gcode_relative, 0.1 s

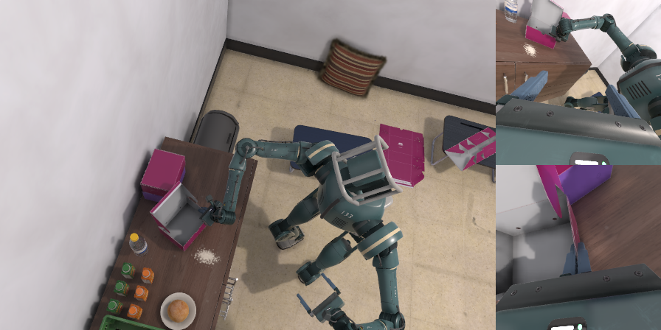R 562 -333 865, 24 -62 -74, -93 -36 0, 1. L 387 214 1092, 0 -95 -31, -94 -11 32, 110. Camera 847 225 2602, -31 -33 -89, -85 52 9

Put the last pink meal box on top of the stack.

T1 G91 G1 X-2.7 Y-3.5 Z21.2 A0.0 B0.1 C1.1 S3.7
